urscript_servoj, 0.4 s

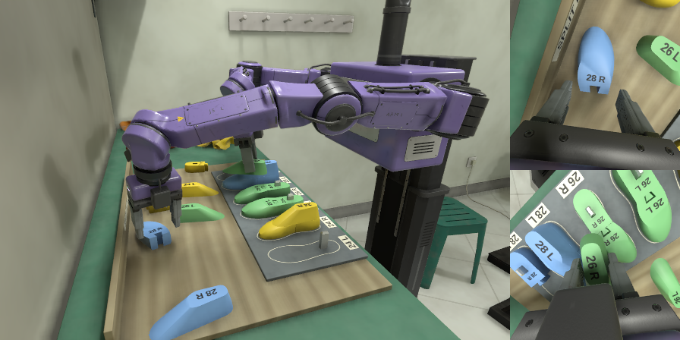R joints 96 32 87 104 -43 -105 -46, 429 -47 925, -15 8 -99, 47 88 0, 40. L joints 101 -3 20 25 15 -87 139, 695 132 888, 4 -18 -98, -97 -25 1, 67. Torso joints 697. Base. Camera 683 731 1249, -30 -87 -38, -95 32 1
servoj([1.6685, 0.5506, 1.5156, 1.8213, -0.7451, -1.8388, -0.8075]) # right
rq_move(147) # right
servoj([1.7577, -0.0464, 0.3548, 0.4322, 0.2699, -1.5241, 2.4226]) # left
rq_move(74) # left
set_torso([0.697])
set_base([0.000, 0.000, 0.0000])

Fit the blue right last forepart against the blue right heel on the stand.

servoj([1.6143, 0.4139, 1.5551, 1.8863, -0.7434, -1.9159, -1.0351]) # right
rq_move(174) # right
servoj([1.7463, -0.0513, 0.3563, 0.4075, 0.2709, -1.5358, 2.4263]) # left
set_torso([0.696])
